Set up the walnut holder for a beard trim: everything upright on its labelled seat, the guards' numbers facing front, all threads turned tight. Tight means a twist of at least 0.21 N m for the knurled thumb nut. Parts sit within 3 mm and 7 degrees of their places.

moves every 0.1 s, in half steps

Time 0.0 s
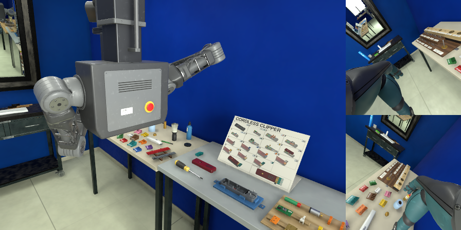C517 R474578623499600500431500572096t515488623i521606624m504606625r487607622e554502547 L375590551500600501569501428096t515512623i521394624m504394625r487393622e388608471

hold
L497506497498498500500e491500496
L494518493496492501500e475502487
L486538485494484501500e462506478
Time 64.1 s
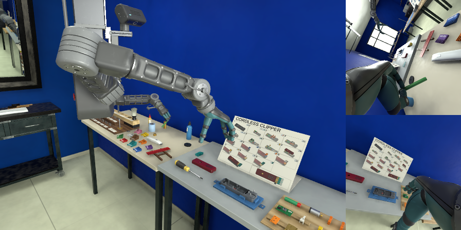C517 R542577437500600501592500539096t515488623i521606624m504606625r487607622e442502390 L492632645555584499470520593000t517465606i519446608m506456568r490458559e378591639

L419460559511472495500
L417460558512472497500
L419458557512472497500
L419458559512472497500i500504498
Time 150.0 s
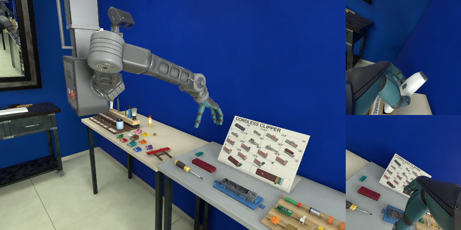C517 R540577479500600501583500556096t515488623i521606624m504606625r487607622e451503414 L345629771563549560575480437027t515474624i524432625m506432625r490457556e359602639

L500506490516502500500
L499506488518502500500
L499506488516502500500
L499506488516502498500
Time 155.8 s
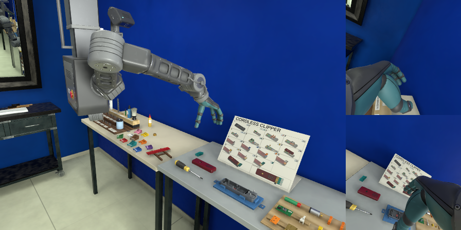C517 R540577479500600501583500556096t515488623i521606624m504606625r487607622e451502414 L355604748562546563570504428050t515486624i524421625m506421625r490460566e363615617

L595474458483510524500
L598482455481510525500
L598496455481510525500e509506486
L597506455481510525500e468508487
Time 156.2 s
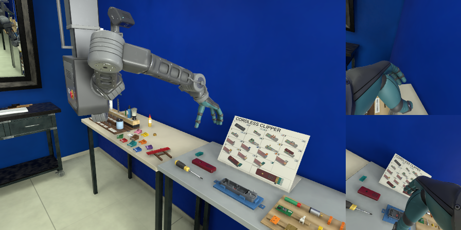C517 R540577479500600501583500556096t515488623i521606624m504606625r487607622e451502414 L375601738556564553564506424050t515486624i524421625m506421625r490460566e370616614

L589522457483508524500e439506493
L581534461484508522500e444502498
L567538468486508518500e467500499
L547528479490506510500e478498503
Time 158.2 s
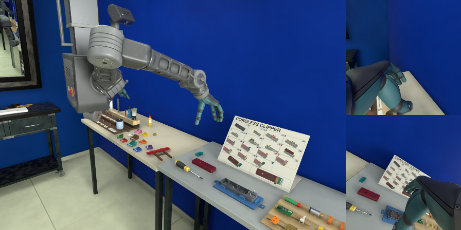C517 R540573479500600501583500556096t515488623i521606624m504606625r487607622e451498414 L394605728546580540558507419050t515486624i524421625m506421625r490460566e358612613

R500444500e496456499 L500444500e501454506
R500448500e498458498 L500448500e501456504
R500456500e500458500 L500456500e500456502
R500460500e502456500 L500460500e500458498
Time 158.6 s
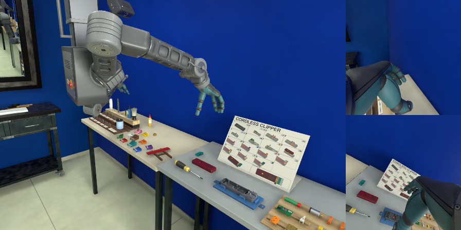C517 R540562479500600501583500556096t515488623i521606624m504606625r487607622e451489414 L394594728546580540558507419050t515486624i524421625m506421625r490460566e358603614

R500458500e500456500 L500458500e500456500
R500456500e500456500 L500456500e502456500
R500458500e500456500 L500458500e500456500
R500458500e500456500 L500458500e500456500
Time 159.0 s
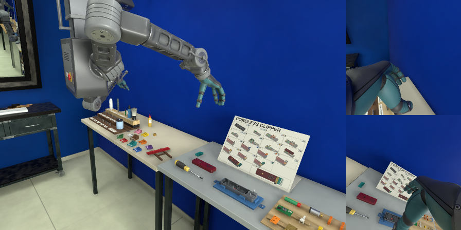C517 R540553479500600501583500556096t515488623i521606624m504606625r487607622e451480414 L394585728546579540558507419050t515486624i524421625m506421625r490460566e358594614

R500462500e502456500 L500462500e500458498
R500470500e504458501 L500470500e499460494
R500486500e504474501 Le499476494
hold
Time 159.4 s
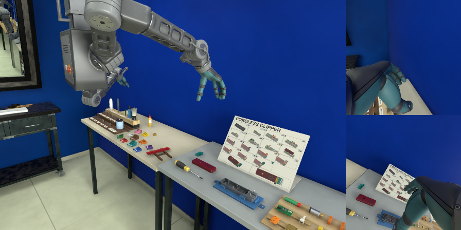C517 R540547479500600501583500556096t515488623i521606624m504606625r487607622e451472414 L394579728546579540558507419050t515486624i524421625m506421625r490460566e358586613

hold
L500496500
hold
hold
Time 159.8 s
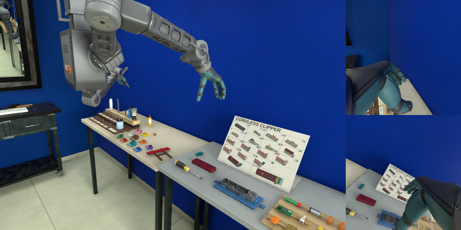C517 R540547479500600501583500556096t515488623i521606624m504606625r487607622e451472414 L394579728546580540558507419050t515486624i524421625m506421625r490460566e358586613

L509506496498502502500
L521516491495502507500
L541532480492504512500
L559546472489506515500
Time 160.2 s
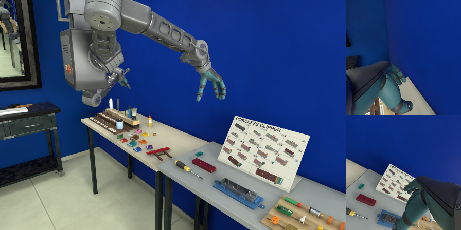C517 R540547479500600501583500556096t515488623i521606624m504606625r487607622e451472414 L399582726543583537557507418050t515486624i524421625m506421625r490460566e359586612

L574556465486506518500
L580560463484506520500e518498506
L580562463484508522500e508494517
L576562464484508522500e515494519
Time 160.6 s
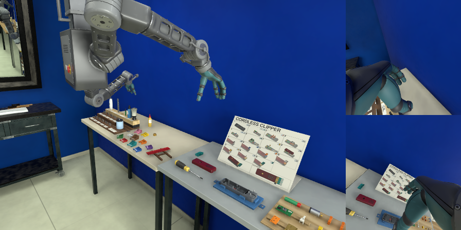C517 R540547479500600501583500556096t515488623i521606624m504606625r487607622e451472414 L414595718532591526552506415050t515486624i524421625m506421625r490460566e363586613

L580562463484506522500e534494513
L582562463486506522500
L582562463486508520500e544490515
L580564463484508520500e537484526
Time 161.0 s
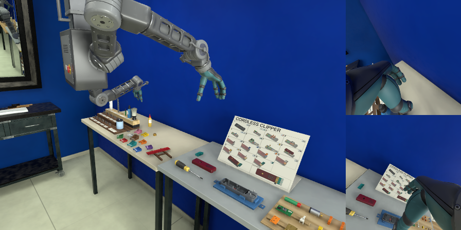C517 R540547479500600501583500556096t515488623i521606624m504606625r487607622e451472414 L430608710519597515547505412050t515486624i524421625m506421625r490460566e371585616

R500500500 L578562466484506520500e545482527
L578562466484506520500e555478524
L572562465486506518500e551478525
L557560473489506515500e546478520
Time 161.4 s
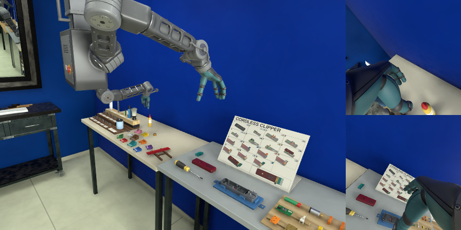C517 R540547479500600501583500556096t515488623i521606624m504606625r487607622e451472414 L446622702505600504542502409050t515486624i524421625m506421625r490460566e381580621

L535548484492504510500
L520534489
L507518496
L502506500500500500500
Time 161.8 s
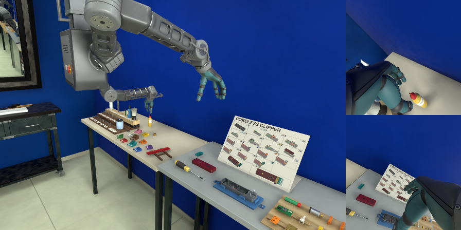C517 R540547479500600501583500556096t515488623i521606624m504606625r487607622e451472414 L451629699500600500540500409050t515486624i524421625m506421625r490460566e387578622

hold
hold
L500510500
L500522500e496496509
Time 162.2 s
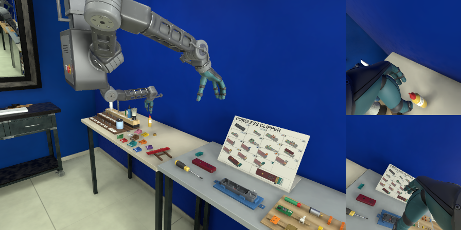C517 R540547479500600501583500556096t515488623i521606624m504606625r487607622e451472414 L451630700500600500540500409050t515486624i524421625m506421625r490460566e387578622

L500534500e493494514
L498542502e498494511
L500546502
L502546500
